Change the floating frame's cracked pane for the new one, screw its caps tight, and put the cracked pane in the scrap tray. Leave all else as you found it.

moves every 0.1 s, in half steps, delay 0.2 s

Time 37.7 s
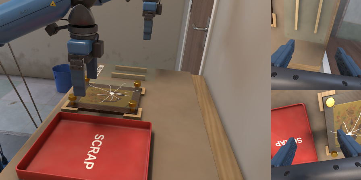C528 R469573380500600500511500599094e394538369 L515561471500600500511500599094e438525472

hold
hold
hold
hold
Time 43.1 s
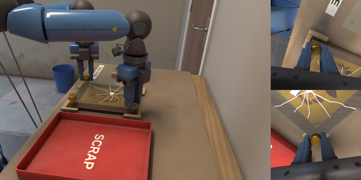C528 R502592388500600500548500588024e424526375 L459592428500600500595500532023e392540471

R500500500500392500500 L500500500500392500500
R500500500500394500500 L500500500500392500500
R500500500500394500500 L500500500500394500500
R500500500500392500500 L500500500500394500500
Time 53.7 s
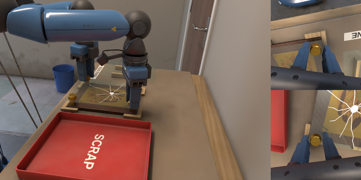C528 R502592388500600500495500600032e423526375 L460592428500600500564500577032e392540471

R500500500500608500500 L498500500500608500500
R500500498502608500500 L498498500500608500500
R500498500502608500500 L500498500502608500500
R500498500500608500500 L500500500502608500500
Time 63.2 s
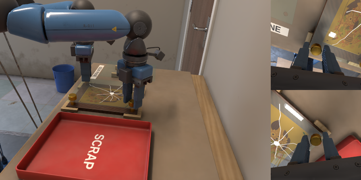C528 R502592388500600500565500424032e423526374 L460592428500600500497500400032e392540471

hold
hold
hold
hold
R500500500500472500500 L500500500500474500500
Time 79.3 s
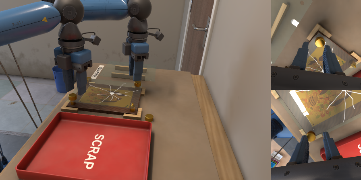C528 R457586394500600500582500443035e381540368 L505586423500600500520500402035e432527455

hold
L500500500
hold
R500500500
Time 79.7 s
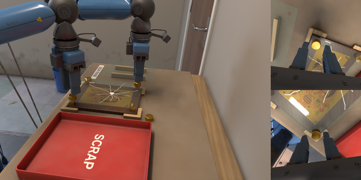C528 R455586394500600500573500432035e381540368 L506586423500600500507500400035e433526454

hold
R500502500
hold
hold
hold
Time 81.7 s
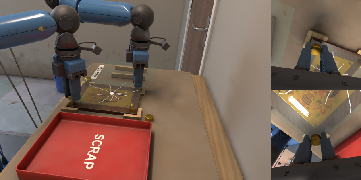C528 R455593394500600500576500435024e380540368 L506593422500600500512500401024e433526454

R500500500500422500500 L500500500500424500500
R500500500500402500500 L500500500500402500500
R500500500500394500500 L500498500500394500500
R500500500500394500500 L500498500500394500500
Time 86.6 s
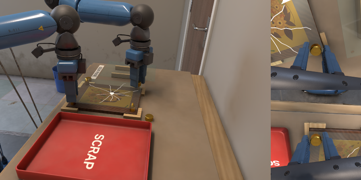C528 R455593394500600500510500600031e380540368 L506592423500600500575500566032e433526454

R500500500500608500500 L498500500502608500500
R500500500500608500500 L498500500502608500500
R498500500500608498500 L500500500500608500500
R498500500500608498500 L500498500500608500500
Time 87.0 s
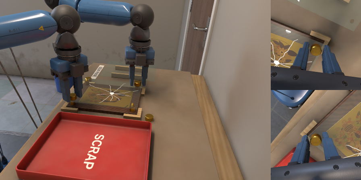C528 R455593394499600500580501560031e380540368 L506592423500600500599500489032e433526454

R500500500500608500500 L500498500500608500500
R500498500500608500500 L500500500500608500500
R500498500500608500500 L500500500500608500500
R500500500500602500483 L500500500500602500483
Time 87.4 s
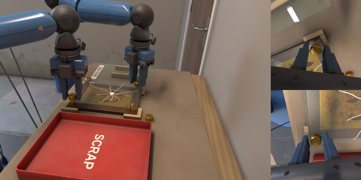C528 R455593394500600500598500480031e380540368 L506592423500600500559500419032e433526454

R500500500500570500500 L500500500500570500500
R500500500500534500500 L500500500500534500500
R500500500500512500500 L500498500500512500500
hold
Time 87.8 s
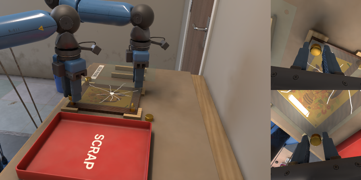C528 R455593394500600500574500433025e380540368 L506592423500600500508500400030e433526454

hold
hold
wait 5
R500500500500474500500 L500498500500474500500
R500500500500444500500 L500498500500444500500
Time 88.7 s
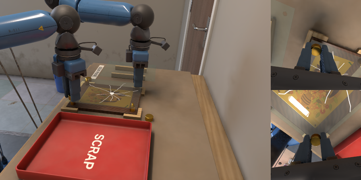C528 R455593394499600500573500432024e380540368 L506592423500600500507500400023e433526454

R500500500500418500500 L500498500500418500500
R500500500500400500500 L500498500500400500500
R500498500502394500500 L500496500500394500500
R500498500502392500500 L500496500500392500500
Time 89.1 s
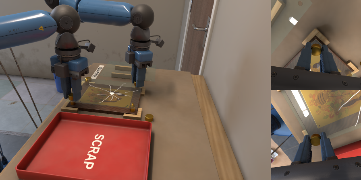C528 R455593394500600500599500484024e380540368 L506592423500600500562500421023e433526454

R498500500500392500500 L500498500500390500500
R498500500500392500500 L500498500500392500500
R498500500500392500500 L498498500500392500500
R498500500500392500500 L498498500500392500500
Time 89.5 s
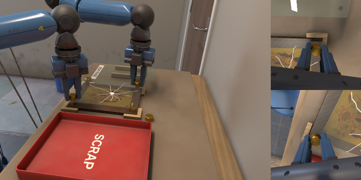C528 R455593394500600500578500562024e380540368 L506592423500600500600500493023e433526454

R498498500500390500500 L500498500500392500500
R498498500500392500500 L500496500500392500500
R498500500500392500500 L500496500500392500500
R498500500500392500500 L500498500500392500500
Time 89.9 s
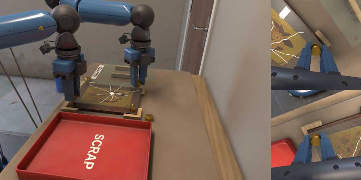C528 R455593394500600500506500600024e380540368 L506592423500600500572500569023e433526454

R498500500500392500500 L500498500500392500500
R498500500500392500500 L498496500500392500500
R498498500500392500500 L498496500500392500500
R498498500500392500500 L500498500500390500500
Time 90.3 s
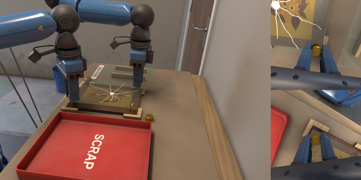C528 R455592394500600500430500572024e380540368 L506592423500600500498500600023e433526454

R500500500500392500500 L500498500500392500500
R500500500500390500500 L500498500500392500500
R500500500500392500500 L500498500500392500500
R500500500500392500500 L500496500500392500500
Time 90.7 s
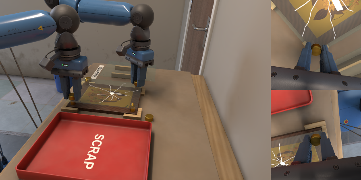C528 R455592394500600500400500496024e380540368 L506592423500600500424500565023e433526454

R500498500500392500500 L500496500500392500500
R500498500500392500500 L500498500500392500500
R498500500500392500500 L500498500500392500500
R498500500500398500510 L500498500500398500510
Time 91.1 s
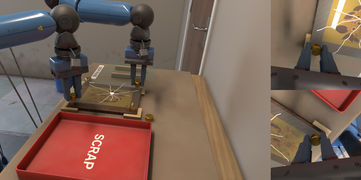C528 R455592394500600500444500417024e380540368 L506592423500600500403500477023e433526454

R498500500500430500508 L500498500500430500508
R498500500500466500500 L500498500500466500500
R498500500500486500500 L500498500500486500500
L498498500
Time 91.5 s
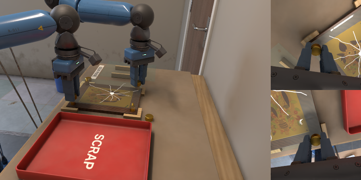C528 R455592394500600500484500401024e380540368 L506592423500600500421500438033e433526454

R500498500
hold
hold
hold
hold
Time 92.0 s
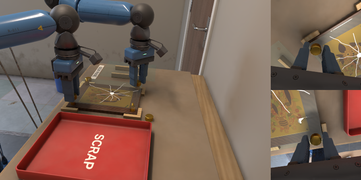C528 R455592394500600500486500401032e380540368 L506592423500600500423500437031e433526454

hold
L498502500
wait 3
R500500500500528500500 L500498500500528500500
R500500500500558500500 L500498500500558500500
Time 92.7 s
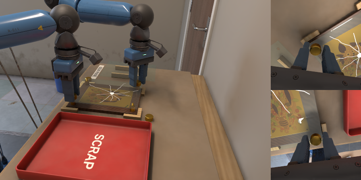C528 R455592394500600500486500401032e380540368 L506592423500600500423500437031e433526454

R500500500500582500500 L500500500500582500500
R500500500500600500500 L500500500500598500500
R500500500500606500500 L500500500500606500500
R500498500500608500500 L500498500500608500500
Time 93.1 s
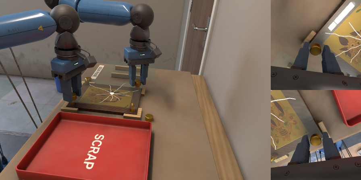C528 R455592394500600500441500420032e380540368 L506592423500600500402500481031e433526454

R498498500500608500500 L500498500500608500500
R498500500500608500500 L500500500500608500500
R500500500500608500500 L500500500500608500500
R500500500500608500500 L500500500500608500500
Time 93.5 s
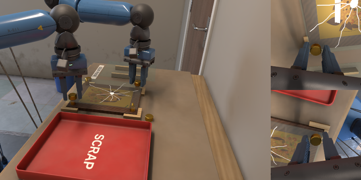C528 R455592394500600500401500490032e380540367 L506592423500600500420500560031e433526454

R500500500500608500500 L500500500500608500500
R500500500500608500500 L500498500500608500500
R500498500500608500500 L500498500500608500500
R500498500500608500500 L498500500502608500500
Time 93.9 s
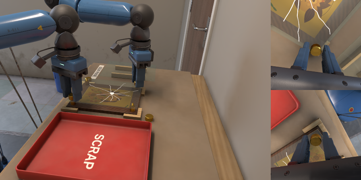C528 R455592394500600500426501567032e380540368 L506592423500600500491500600031e433526454

R500500500500608500500 L498500500502608500500
R500500500502608500500 L500500500500608500500
R500500500502608500500 L500498500500608500500
R498500500500608500500 L500498500500608500500
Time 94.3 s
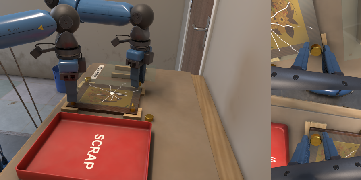C528 R455592394500600500510500599032e380540368 L506592423500600500575500566031e433526454

R498498500500608500500 L500500500500608500500
R500498500500608500500 L500500500500608500500
R500500500500608500500 L500500500500608500500
R500500500500608500500 L500500500500608500500
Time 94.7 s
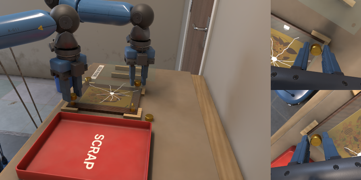C528 R455592394500600500574500568032e380540368 L506592423500600500600500500031e433526454

R500500500502608500500 L500498500500608500500
R500500500502608500500 L500498500500608500500
R500500500500608500500 L500500500500608500500
R500500500500602500483 L498500500500602500484
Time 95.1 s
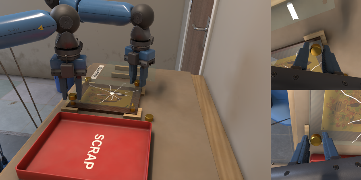C528 R455592394500600500600500491032e380540368 L506592423500600500567500426031e433526454

R500498500500570500500 L500500500500570498500
R498498500500534500500 L500500500500534498500
R500500500500512500500 L500498500500512500500
R500500500
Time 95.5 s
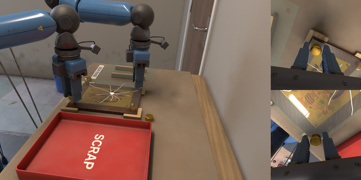C528 R455592394500600500575500434032e380540368 L506592423500600500510500401031e433526454

hold
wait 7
R500500500500474500500 L500498500500474500500
R500500500500442500500 L500498500500444500500
R500500500500418500500 L500498500500418500500
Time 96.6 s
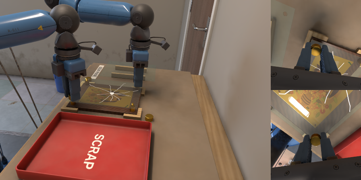C528 R455592394500600500575500434024e380540368 L506592423500600500510500401024e433526454

R500500500500402500500 L500498500500400500500
R500500500500394500500 L500496500500394500500
R500500500500392500500 L500496500500392500500
R500500500500392500500 L500498500500392500500
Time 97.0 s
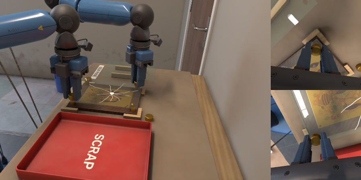C528 R455592394500600500600500494024e380540368 L506592423500600500570500428024e433526454

R500500500500392500500 L500498500500392500500
R500500500500392500500 L500498500500392500500
R500500500500390500500 L500498500500392500500
R500500500500390500500 L500496500500392500500
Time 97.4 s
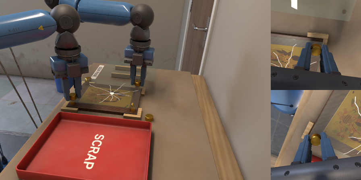C528 R455592394500600500571500570024e380540368 L506592423500600500600500503024e433526454

R500500500500392500500 L500496500500392500500
R498500500500392500500 L500498500500392500500
R498500500500392500500 L500498500500392500500
R500500500500392500500 L500498500500392500500
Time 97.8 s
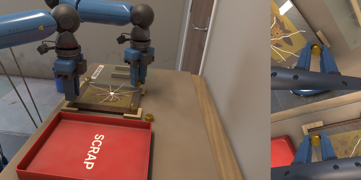C528 R455592394500600500495500600024e380540368 L506592423500600500565500576024e433526454

R500500500500392500500 L500498500500390500500
R500500500500392500500 L500496500500390500500
R500500500500392500500 L500496500500392500500
R500500500500392500500 L500498500500392500500
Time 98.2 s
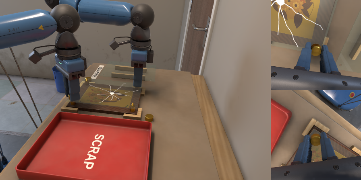C528 R455592394500600500423500564024e380540368 L506592423500600500487500599024e433526454

R500500500500392500500 L500498500500392500500
R500500500500392500500 L500498500500392500500
R500500500500392500500 L500498500500392500500
R500500500500392500500 L500496500500392500500
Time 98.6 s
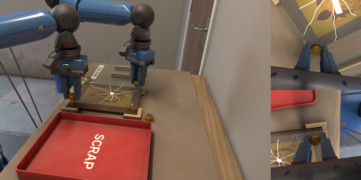C528 R455592394500600500401500486024e380540368 L506592423499600500418500557024e433526454

R500500500500392500500 L500496500500392500500
R500500500500390500500 L500498500500392500500
R500500500500398500510 L500498500500398500510
R500500500500430500508 L500498500500430500508
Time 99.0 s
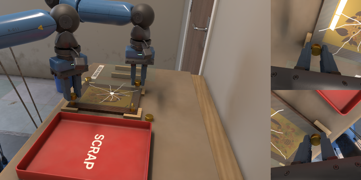C528 R455592394500600500444500417024e380540368 L506592423500600500403500477024e433526454

R500500500500466500500 L500498500500466500500
R500500500500488500500 L498498500500486500500
hold
R500500500500500500500
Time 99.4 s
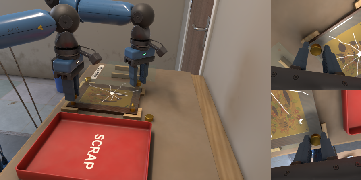C528 R455592394500600500485500401031e380540368 L506592423500600499422500437032e433526454

hold
L500500500
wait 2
R500498500500526500500 L500500500500528500500
R500498500500558500500 L500500500500558500500
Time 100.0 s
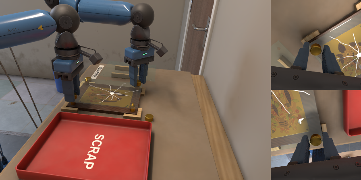C528 R455592394500600500486500401032e380540368 L506592423500600500423500437032e433526454

R500500500500582500500 L500498500500582500500
R498500500500598500500 L500498500500600500500
R498500500500606500500 L500500500500606500500
R500500500500608500500 L498500500500608500500
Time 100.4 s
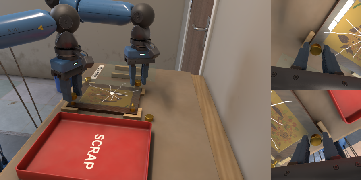C528 R455592394500600500433500426032e380540368 L506592423500600500400500492032e433526454

R500500500500608500500 L500500500500608500500
R500498500500608500500 L500500500500608500500
R500498500500608500500 L500498500500608500500
R500500500500608500500 L498500500500608500500
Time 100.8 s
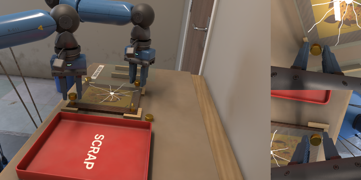C528 R455592394500600500400500500032e380540368 L506592423500600500427500568032e433526454

R500500500500608500500 L500500500500608500500
R500500500500608500500 L500500500500608500500
R500500500500608500500 L500498500500608500500
R498498500500608500500 L500500500500608500500
